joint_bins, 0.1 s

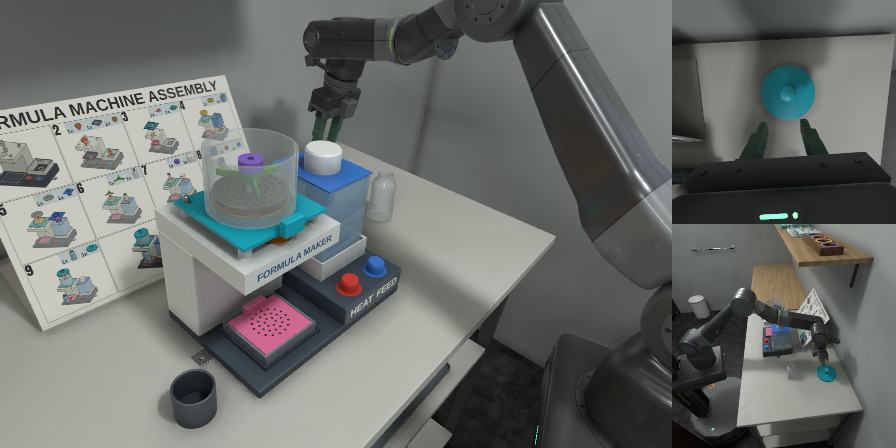R joints 22 60 42 2 67 -12, 717 -332 119, 19 -4 -98, -19 -98 0, 46. Torso joints 425. Base. Camera 286 524 516, 34 -77 -54, -88 -46 9

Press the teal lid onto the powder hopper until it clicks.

128 138 113 127 134 131 106 128 128 128 128
